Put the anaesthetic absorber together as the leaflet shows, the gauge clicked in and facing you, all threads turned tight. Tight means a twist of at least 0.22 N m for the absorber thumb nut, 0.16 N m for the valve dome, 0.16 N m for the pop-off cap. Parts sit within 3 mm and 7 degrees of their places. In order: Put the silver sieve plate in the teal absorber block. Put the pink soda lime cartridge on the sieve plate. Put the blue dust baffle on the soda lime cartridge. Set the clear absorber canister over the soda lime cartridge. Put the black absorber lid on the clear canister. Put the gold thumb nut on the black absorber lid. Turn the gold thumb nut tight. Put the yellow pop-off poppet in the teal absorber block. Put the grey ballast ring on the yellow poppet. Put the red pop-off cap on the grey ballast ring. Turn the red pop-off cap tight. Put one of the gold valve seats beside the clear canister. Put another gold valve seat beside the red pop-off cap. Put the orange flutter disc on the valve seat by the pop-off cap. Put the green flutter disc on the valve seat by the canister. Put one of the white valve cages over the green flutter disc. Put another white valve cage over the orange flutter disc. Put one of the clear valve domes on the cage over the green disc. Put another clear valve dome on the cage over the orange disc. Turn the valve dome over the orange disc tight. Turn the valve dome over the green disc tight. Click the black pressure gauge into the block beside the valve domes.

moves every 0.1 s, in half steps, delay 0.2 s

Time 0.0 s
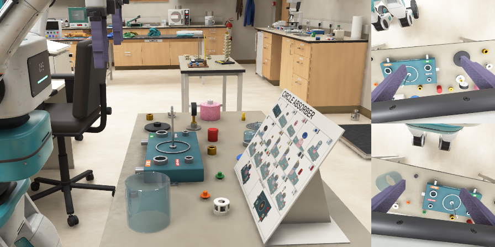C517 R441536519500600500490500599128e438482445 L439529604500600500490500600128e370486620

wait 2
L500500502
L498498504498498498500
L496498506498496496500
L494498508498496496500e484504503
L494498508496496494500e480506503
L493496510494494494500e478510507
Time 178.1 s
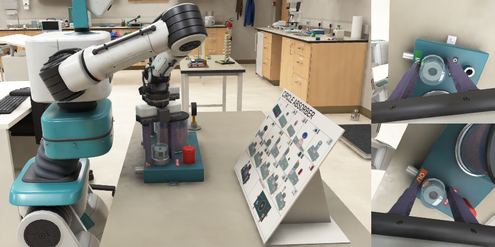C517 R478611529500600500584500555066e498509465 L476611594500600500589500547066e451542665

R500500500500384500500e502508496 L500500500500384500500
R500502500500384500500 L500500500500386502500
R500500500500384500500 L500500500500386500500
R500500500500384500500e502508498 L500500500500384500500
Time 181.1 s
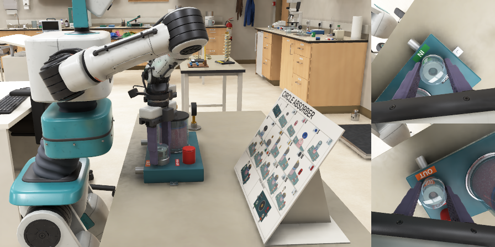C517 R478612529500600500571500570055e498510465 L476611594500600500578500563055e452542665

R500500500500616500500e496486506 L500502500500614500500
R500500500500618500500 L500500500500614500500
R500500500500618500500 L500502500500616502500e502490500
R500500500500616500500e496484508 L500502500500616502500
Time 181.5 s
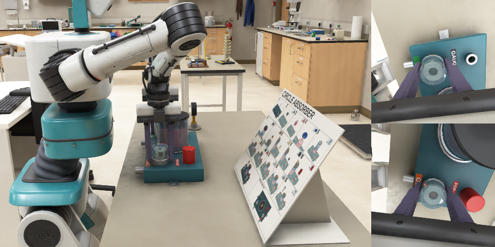C517 R478612529500600500600500500055e498508466 L476611594500600500600500490055e452542665

R500500500500616500500 L500502500500616500500
R500500500500616500500 L500502500500616500500
R500500500500616500500e491482510 L500502500500616502500
R500500500500616500500 L500502500500616500500
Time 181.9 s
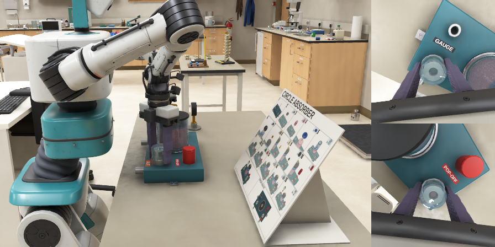C517 R479612529500600500563500422055e497505468 L476611594500600500555500417055e451540665

R500500500500616500500 L500502500500616500500
R500500500500616500500 L500502500500616500500
R500500500500616500500e489478513 L500500500500616500500e500492500
R500500500500608500511 L500500500500608500511
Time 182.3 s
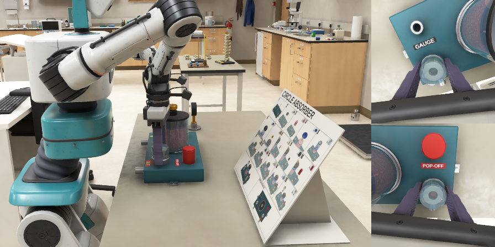C517 R479612529500600500479500402055e495502469 L476612594500600500470500405055e451541665

R500500500500570500500 L500500500500570500500
R500500500500520500500 L500500500500520500500
R500500500500460500500 L500500500500460500500
R500500500500410500500 L500500500500412500500
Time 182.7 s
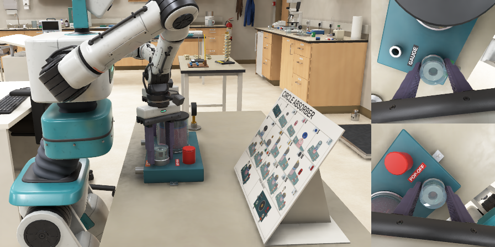C517 R479612529500600500419500442066e493498472 L476612594500600500414500449055e452540665

R500500500500390500500e509516490 L500500500500390500500
R500500500500388500500 L500500500500388500500
R500500500500388500500 L500500500500388500500e500500500
R500502500500388500500 L502500500500388500500
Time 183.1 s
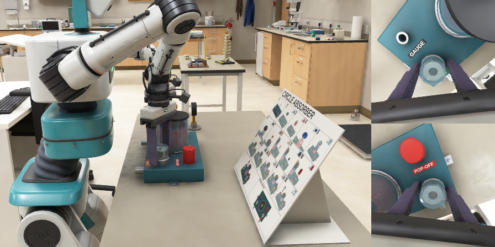C517 R478612529500600500460500408066e495501470 L476612594500600500452500412066e451541665

R502500500502388500500 L502500500500388500500
R500500500500388500500e505512490 L500502500500388500500e502500500
R500500500500388500500 L498500500500388500500
R500500502500386500500 L498500500500388502500
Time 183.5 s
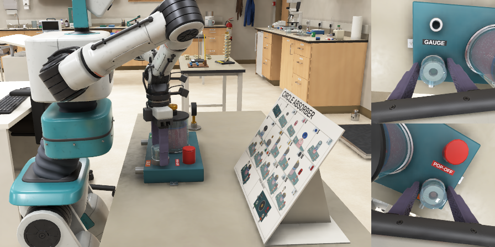C517 R479612529500600500544500410066e497505467 L476612594500600500535500406066e451541665

R500500500500388500500e504510494 L500500500500388502500
R500500500500388500500 L500500500502388500500
R500500500500388500500 L500500500502388500500
R500500500500388500500e502508496 L500500500500388500500e498500500
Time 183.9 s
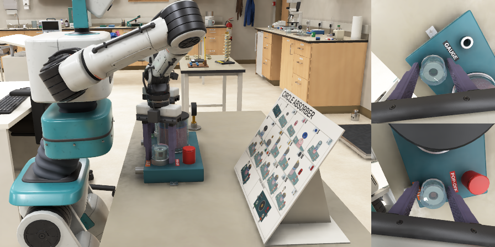C517 R479612529500600500597500475066e498508466 L476612594500600500594500466066e451542665

R500500500500388500500 L500500500500388500500
R500500500500394500481 L500500500500388500500
R500500500500428500500 L500500500500388500500
R500500500500466500500 L500500500500388500500e500500500
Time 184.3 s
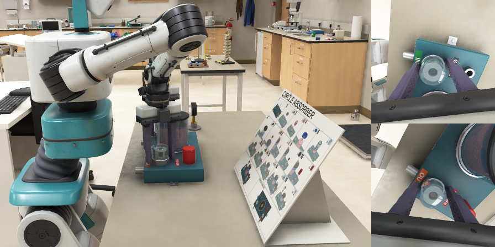C517 R479612529500600500582500557066e498510465 L476612594500600500587500549066e451542665

R500500500500488500500 L500500500500388500500
L500500500500388500500
L500500500500388500500
L500500500500388500500e500502500
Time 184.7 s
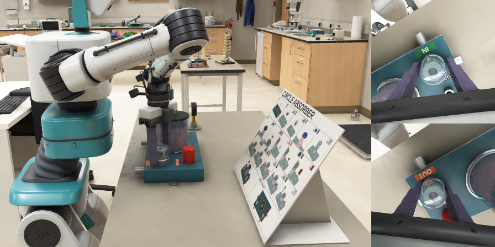C517 R479612529500600500557500582054e499512465 L476612594500600500520500598066e451543665

L500500500500388500500
L500500500500388500500
L500502500500388500500e498500504
L502500500500394500481
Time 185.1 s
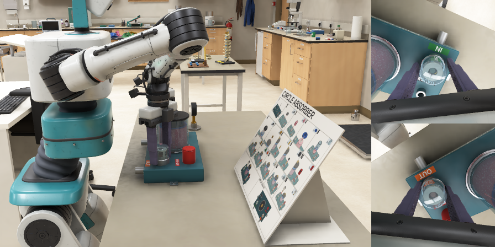C517 R479612529500600500557500582054e499511465 L476612594500600500439500579066e451544665

L500500500500428500500
L500500500500466500500
L500500500500488500500
hold
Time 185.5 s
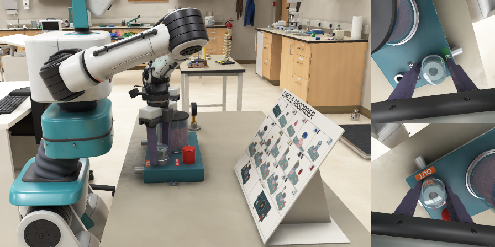C517 R479612529500600500557500582054e499511465 L476612594500600500402500518058e451545665

hold
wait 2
R500500500500544500500e498492504 L500500500500550500500
R500500500500590500500 L500500500500600500500
R500500500500604500500e496488506 L500500500498614500500
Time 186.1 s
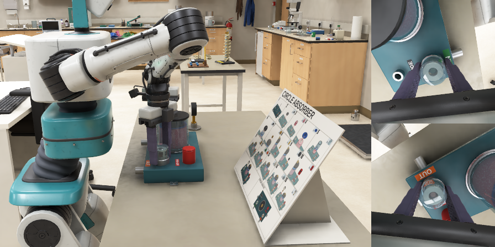C517 R479612529500600500557500582054e499511465 L476612594500600500401500513055e451545665

R500500500500604500500 L500500500498616500500
R500500500500606500500 L500500500500616500500e500494502
R502500500500606500500 L500500500500616500500
R502500500500604500500e496488504 L500500500498616500500
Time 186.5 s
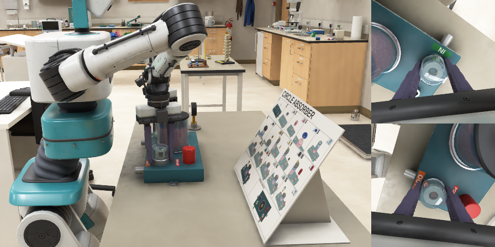C517 R478612529500600500599500512054e498508466 L476612594500600500451500587055e451544665

R502500500500606500500 L500500500498616500500
R502500500500606500500 L500500500498616500500e498488502
R502500500500606500500e494484506 L500500500498616500500
R502500500500606500500 L500500500498616500500
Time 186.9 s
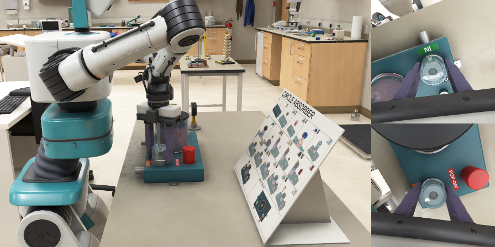C517 R478612529500600500583500445054e497507467 L476612594500600500526500597055e452544665

R502500500500604500500 L500500500498616500500
R502500500500604500500 L500500500500616502500
R502500500500606500500e493482510 L500500500500616502500
R502500498500608500500 L500500500500616500500
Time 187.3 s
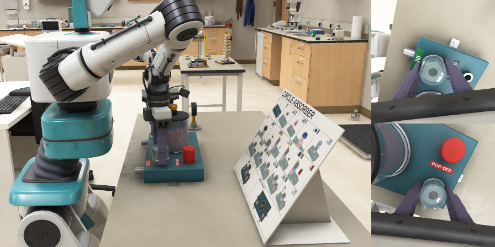C517 R478612529500600500518500402054e496504468 L476612594500600500591500541055e451542665

R502500498500602500500 L500500502500616500500
R500500500500566500500 L500500502500616502500
L500500502500618500500e500490500
Re496494506 L500500500500616500500
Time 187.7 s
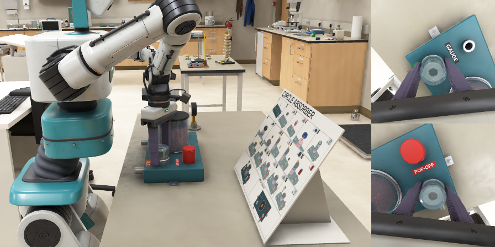C517 R479612529500600500445500416055e495501470 L476612594500600500589500455055e451542665

R500500500 L500500500500616500500
L500500500500616500500
L500500500500616500500
L500500500500618500500
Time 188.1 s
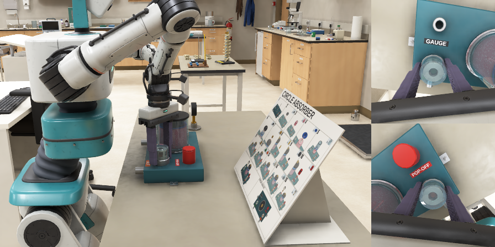C517 R479612529500600500437500422055e494499471 L476612594500600500521500402055e451540665

L500500500500612500500
L500500502498572500500
L500500502500528500500
hold
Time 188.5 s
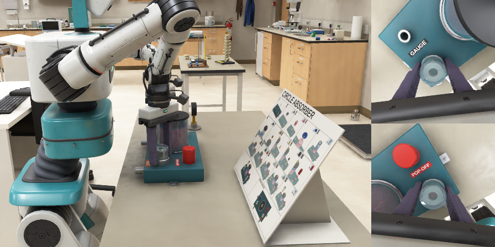C517 R479612529500600500437500422055e494500471 L476612594500600500441500420055e452541665

hold
R500500500500504500512 L500500502500502500513
hold
hold
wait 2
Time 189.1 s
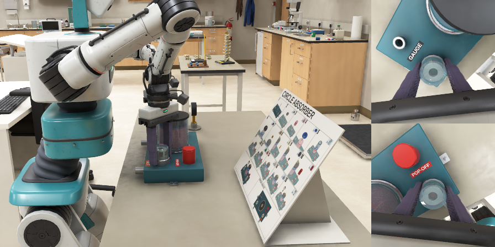C517 R479612529500600500437500422055e494500471 L476612594500600500432500427054e451541665

hold
R500490500 L500488498
R500474500 L500470500
R500448500 L500448500
